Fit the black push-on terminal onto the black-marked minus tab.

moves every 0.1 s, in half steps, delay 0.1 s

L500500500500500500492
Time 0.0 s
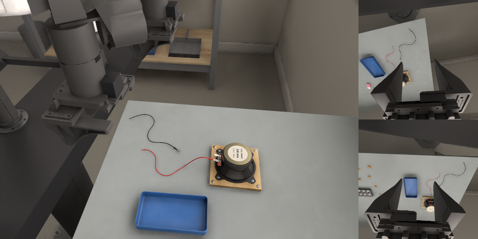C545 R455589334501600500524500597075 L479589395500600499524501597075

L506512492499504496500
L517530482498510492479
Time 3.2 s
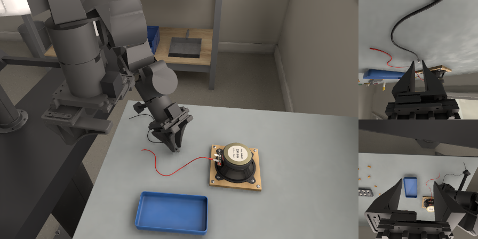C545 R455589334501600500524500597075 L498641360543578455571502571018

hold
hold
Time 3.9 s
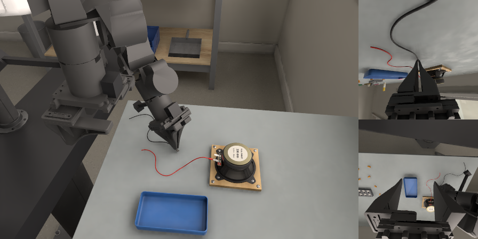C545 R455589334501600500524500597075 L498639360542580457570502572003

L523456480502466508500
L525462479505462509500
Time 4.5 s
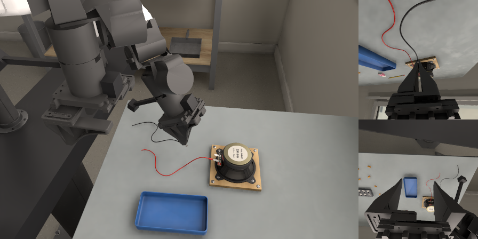C545 R455589334501600500524500597075 L504631356545586477540504592003

L527500487509460514500
L534500483509462514500
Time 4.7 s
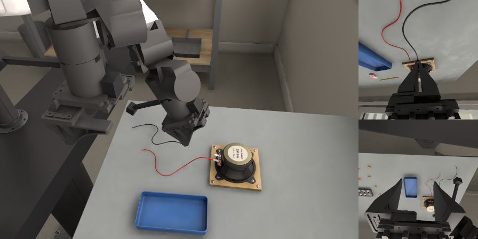C545 R455589334501600500524500597075 L505631355543589482531504595003

L543504484506472511500
L546510485505484509500
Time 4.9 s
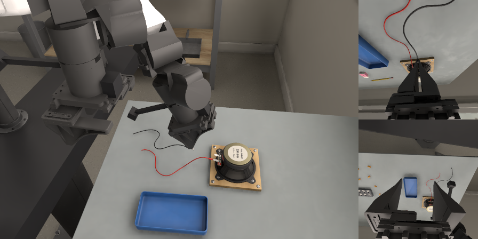C545 R455589334501600500524500597075 L509631352540591489519503598003

L541514491
L534514493
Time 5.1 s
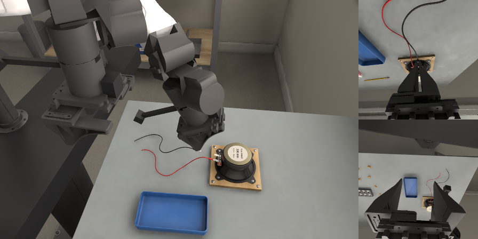C545 R455589334501600500524500597075 L514631351540591491516502599003

L522512497
L516510497
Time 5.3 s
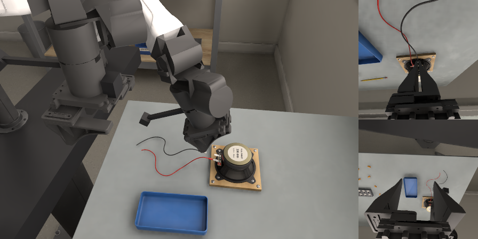C545 R455589334501600500524500597075 L515632351539592492516502599003

hold
hold
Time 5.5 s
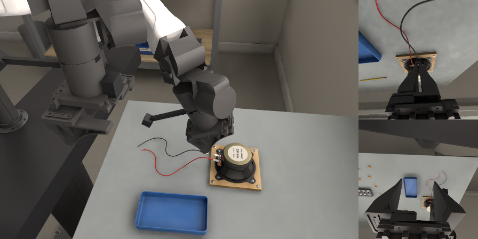C545 R455589334501600500524500597075 L517632350540592492516502599003

hold
L506508500501500502500
L509510501
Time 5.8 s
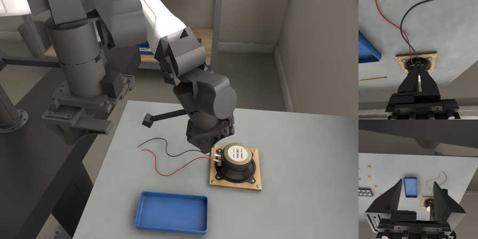C545 R455589334501600500524500597075 L517632350540591492515502599003

L509510503
L509508503501500502500
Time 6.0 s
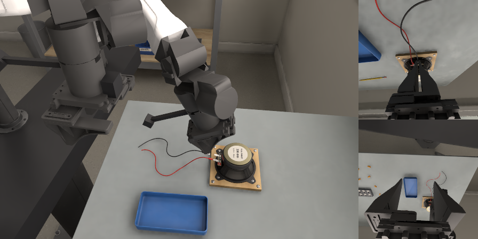C545 R455589334501600500524500597075 L517632350540591492515502599003

hold
hold
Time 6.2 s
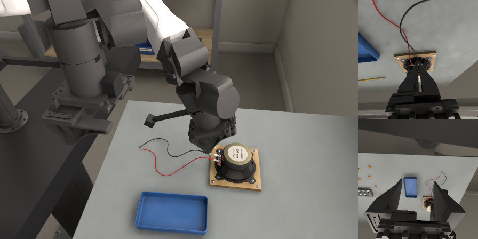C545 R455589334501600500524500597075 L518632351540591492515502599003

hold
L504508499499500503500
L508508498
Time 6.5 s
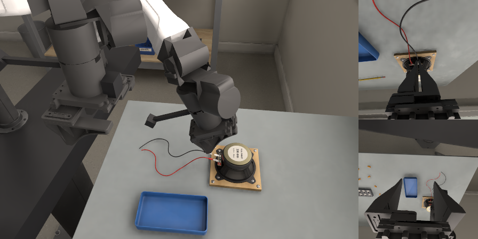C545 R455589334501600500524500597075 L518632351540591492515502599003

L510508497
L510508499
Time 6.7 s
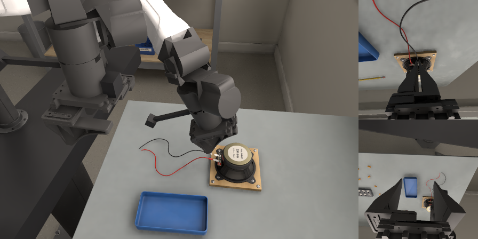C545 R455589334501600500524500597075 L519632351539592492515503599003

L506508500
L504508501501500502500
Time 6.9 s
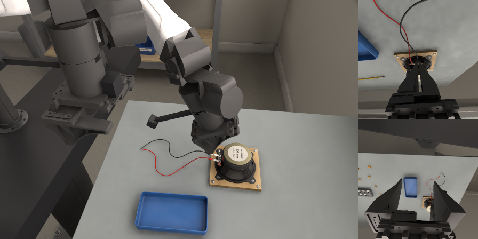C545 R455589334501600500524500597075 L519632350540591491514503599003

hold
hold
L541498495494494489500
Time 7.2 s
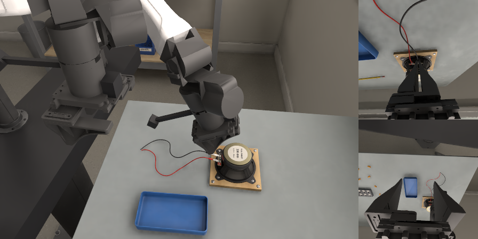C545 R455589334501600500524500597075 L520632350540591491514503599003

L577488492490490476500
L610476490486484464500
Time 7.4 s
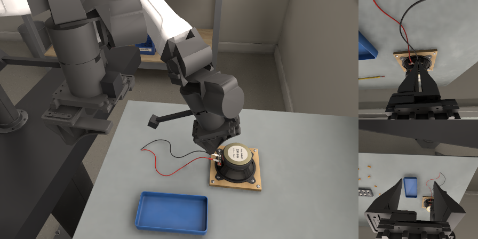C545 R455589334501600500524500597075 L520632350540591491514503599003

L644462491482478451500
L678446493477472440500
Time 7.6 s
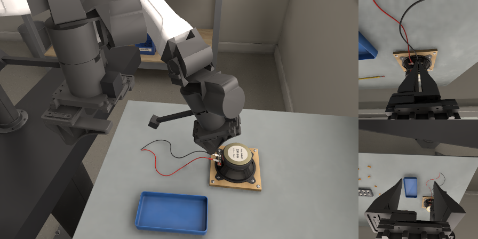C545 R455589334501600500524500597075 L521632350541591491514503599003

L711428495472466427500
L742408500469458416500
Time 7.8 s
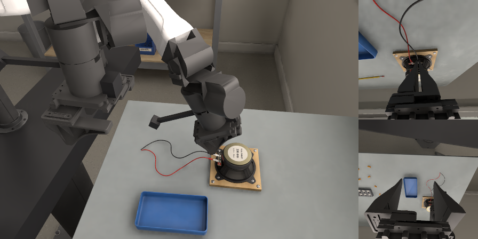C545 R455589334501600500524500597075 L522633350541591491513503599003

L766392504465452404500
L767388506464452402500
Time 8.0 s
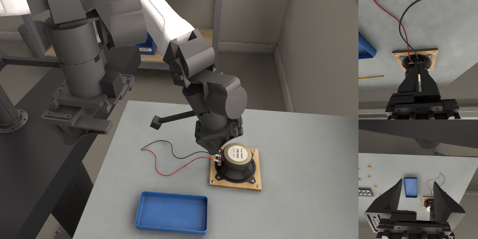C545 R455589334501600500524500597075 L523633350542590491513503599003

hold
L764386505
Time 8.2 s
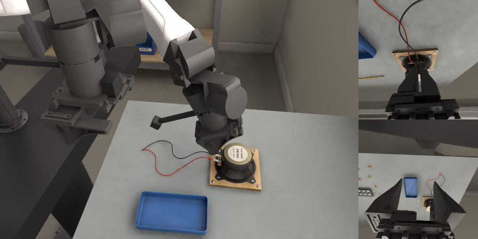C545 R455589334501600500524500597075 L523633350542591492513503599003

hold
L762390504465452404500
L740406502468458414500
L713424501472462425500
L682440498477468436500
L647456494481476449500
L614472495485482461500
L580484495489486474500
L545492496495492485500
L510500497499496496500
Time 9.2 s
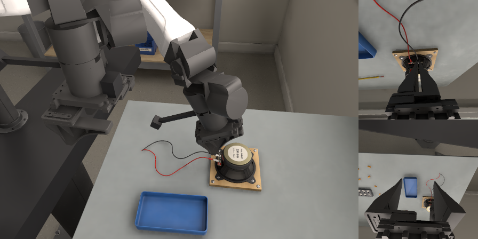C545 R455589334501600500524500597075 L522633350540591492514503599003

L475506502505502509500
L446512507508506518500
L442512510509506520500
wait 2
L474506504503502510500
L495498497501500502510
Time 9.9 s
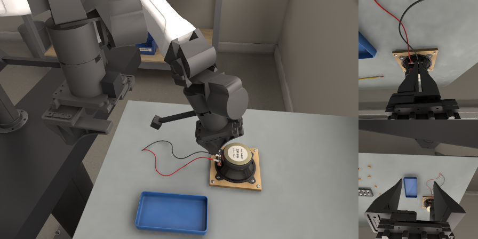C545 R455589334501600500524500597075 L520633349539592491514503599003

L497498497498500501500
L496494495498500501500
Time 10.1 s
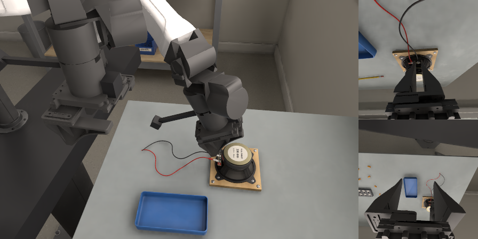C545 R455589334501600500524500597075 L521633349539591491514503599013

L494478494497500499500
L489456493
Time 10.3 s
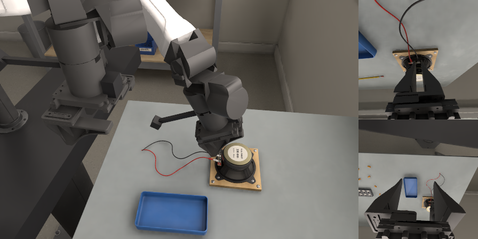C545 R455589334501600500524500597075 L521632349539591491514503599013

L477426495
L467398496494498496500
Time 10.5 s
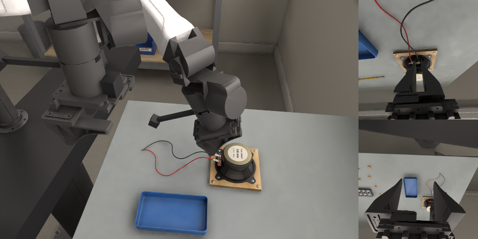C545 R455589334501600500524500597075 L518629350538592492514502599013

L457380497
L449380500494500494540
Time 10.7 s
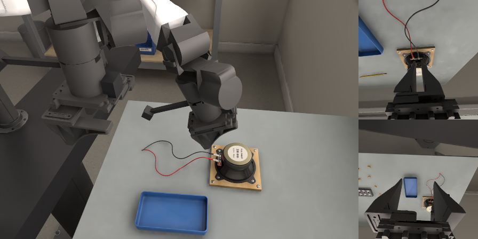C545 R455589334501600500524500597075 L516623350538592492514503599013

L449402504497500497540
L458424505499498498540
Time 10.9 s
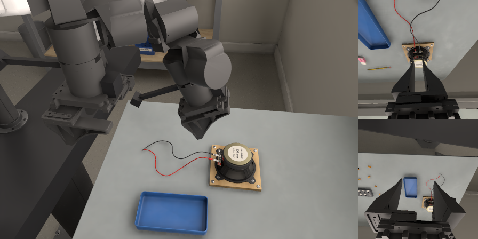C545 R455589334501600500524500597075 L510613350539591490515504599030

L474452504499498498534
L488468502
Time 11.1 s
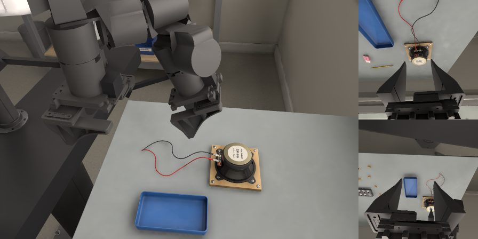C545 R455589334501600500524500597075 L506608351539592491514503599075

hold
hold
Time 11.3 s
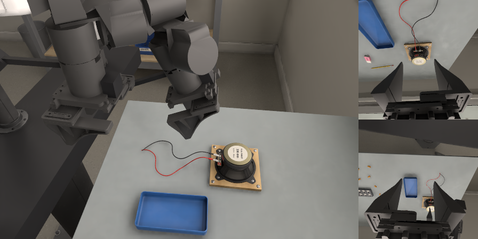C545 R455589334501600500524500597075 L506608351538592491514503599075

hold
hold
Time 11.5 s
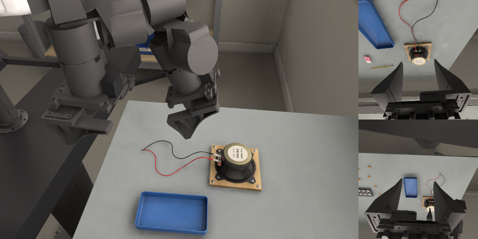C545 R455589334501600500524500597075 L506608351538592491514503599075

hold
hold
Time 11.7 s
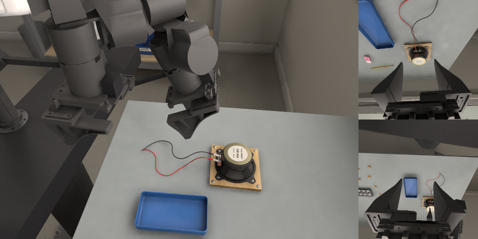C545 R455589334501600500524500597075 L506608351538592491514503599075

hold
hold
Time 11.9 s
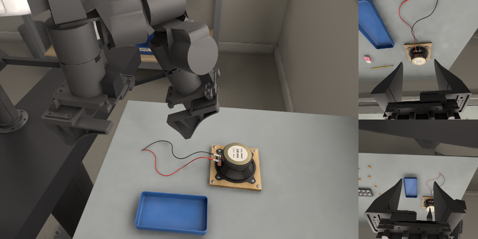C545 R455589334501600500524500597075 L506608351538592491514503599075

done
